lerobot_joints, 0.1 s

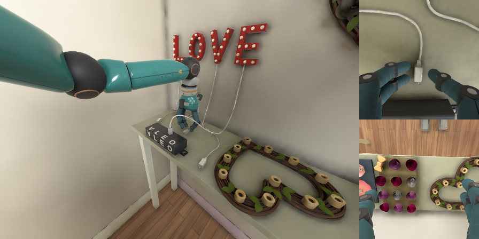R joints 79 64 -58 116 94 -96 -21, 396 -191 242, 0 0 -100, 0 100 0, 126, tips 0 -75 146, 12 74 147, -12 74 147. L joints 52 39 -31 65 -126 93 -79, 545 306 31, 0 -1 -100, -16 -99 1, 27, tips 0 22 145, 12 -21 147, -12 -22 146. Torso joints 487. Base. Head 39 29. Camera 179 57 310, 68 55 -48, 63 -78 0
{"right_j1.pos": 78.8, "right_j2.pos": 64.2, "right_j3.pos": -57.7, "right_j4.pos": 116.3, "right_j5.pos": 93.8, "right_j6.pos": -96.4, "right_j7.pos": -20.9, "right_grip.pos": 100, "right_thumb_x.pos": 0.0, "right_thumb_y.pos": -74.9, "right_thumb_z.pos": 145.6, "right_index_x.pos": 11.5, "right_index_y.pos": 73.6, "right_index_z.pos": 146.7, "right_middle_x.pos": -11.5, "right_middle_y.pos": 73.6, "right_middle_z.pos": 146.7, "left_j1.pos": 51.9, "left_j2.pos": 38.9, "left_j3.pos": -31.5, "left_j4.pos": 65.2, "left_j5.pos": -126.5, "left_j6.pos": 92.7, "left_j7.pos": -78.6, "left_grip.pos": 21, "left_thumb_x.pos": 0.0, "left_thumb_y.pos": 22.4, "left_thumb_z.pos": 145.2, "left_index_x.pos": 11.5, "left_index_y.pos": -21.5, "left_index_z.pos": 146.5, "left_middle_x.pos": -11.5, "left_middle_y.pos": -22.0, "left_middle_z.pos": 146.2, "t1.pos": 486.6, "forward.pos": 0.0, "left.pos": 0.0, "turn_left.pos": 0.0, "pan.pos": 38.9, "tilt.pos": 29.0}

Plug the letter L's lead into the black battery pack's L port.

{"right_j1.pos": 78.8, "right_j2.pos": 64.2, "right_j3.pos": -57.6, "right_j4.pos": 116.4, "right_j5.pos": 93.8, "right_j6.pos": -96.4, "right_j7.pos": -20.9, "right_grip.pos": 100, "right_thumb_x.pos": 0.0, "right_thumb_y.pos": -74.9, "right_thumb_z.pos": 145.6, "right_index_x.pos": 11.5, "right_index_y.pos": 73.6, "right_index_z.pos": 146.8, "right_middle_x.pos": -11.5, "right_middle_y.pos": 73.6, "right_middle_z.pos": 146.8, "left_j1.pos": 51.4, "left_j2.pos": 38.5, "left_j3.pos": -31.8, "left_j4.pos": 64.3, "left_j5.pos": -126.8, "left_j6.pos": 91.3, "left_j7.pos": -78.9, "left_grip.pos": 15, "left_thumb_x.pos": 0.0, "left_thumb_y.pos": 16.4, "left_thumb_z.pos": 143.2, "left_index_x.pos": 11.5, "left_index_y.pos": -16.5, "left_index_z.pos": 145.5, "left_middle_x.pos": -11.5, "left_middle_y.pos": -17.0, "left_middle_z.pos": 145.2, "t1.pos": 486.6, "forward.pos": 0.1, "left.pos": 0.1, "turn_left.pos": 0.0, "pan.pos": 38.9, "tilt.pos": 29.0}
